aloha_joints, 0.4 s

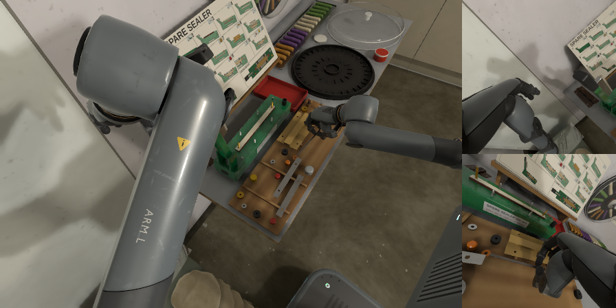R joints -12 37 -16 116 6 -64 46, 478 -327 904, 0 0 -100, 96 -27 0, 0, tips 17 37 107, 24 52 109, 6 44 69, -13 40 61. L joints 66 64 -36 117 65 -96 59, 581 166 1313, 0 0 -100, -100 0 0, 96, tips 17 13 122, 29 -106 123, 6 -107 125, -18 -107 121. Torso joints 782. Base. Camera 268 261 1660, 41 -37 -83, -74 -67 -7
[1.150, 1.112, -0.625, 2.050, 1.138, -1.682, 1.022, 1.00, 0.017, 0.013, 0.122, 0.029, -0.106, 0.123, 0.006, -0.107, 0.125, -0.018, -0.107, 0.121, -0.213, 0.647, -0.285, 2.031, 0.097, -1.115, 0.804, 0.00, 0.017, 0.037, 0.107, 0.024, 0.052, 0.109, 0.006, 0.044, 0.069, -0.013, 0.040, 0.061, 0.782, 0.000, 0.000, 0.000]

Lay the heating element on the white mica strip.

[1.150, 1.113, -0.623, 2.053, 1.139, -1.683, 1.024, 1.00, 0.017, 0.013, 0.122, 0.029, -0.106, 0.123, 0.006, -0.107, 0.125, -0.018, -0.107, 0.121, 0.112, 0.563, -0.360, 1.882, 0.159, -1.347, 0.829, 0.00, 0.018, 0.041, 0.105, 0.024, 0.049, 0.107, 0.006, 0.044, 0.066, -0.013, 0.041, 0.059, 0.782, 0.000, 0.000, 0.000]
